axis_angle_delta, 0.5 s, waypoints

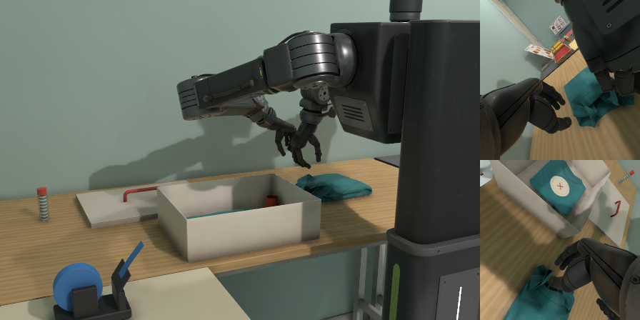R 385 4 127, 0 -47 -88, 14 87 -47, 21, tips 13 22 104, 18 56 105, 3 56 105, -11 57 102, -23 58 92. L 508 14 132, -1 -17 -98, -9 98 -17, 24, tips 13 -21 104, 18 -58 105, 3 -57 105, -11 -57 102, -24 -59 92. Base. Camera -817 755 492, 89 -39 -25, -40 -92 0

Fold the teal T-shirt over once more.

right position: 0.3 -3.2 -0.4; rotation: 0.94 0.08 0.32 7.8; gripper: 0.4; thumb: 0.0 1.3 -0.2; index: 0.0 -0.8 -0.1; middle: 0.0 -0.7 -0.1; ring: 0.0 -0.5 0.0; little: 0.0 -0.6 0.0
left position: 0.1 -4.3 -0.6; rotation: 0.89 -0.14 -0.44 4.6; gripper: 1.1; thumb: 0.0 -0.7 -0.1; index: 0.0 0.7 -0.1; middle: 0.0 0.6 -0.1; ring: 0.0 0.5 -0.1; little: 0.0 0.6 0.0
base: 0.0 0.0 0.0
